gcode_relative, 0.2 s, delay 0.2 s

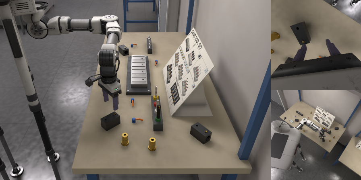R 429 -489 938, 0 0 -100, -21 98 0, 66. Base. Camera 159 -1310 1610, 35 74 -57, 90 -43 0

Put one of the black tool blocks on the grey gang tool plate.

G91 G1 X-3.2 Y-7.9 Z2.9 A0.0 B0.0 C0.5 S66.5
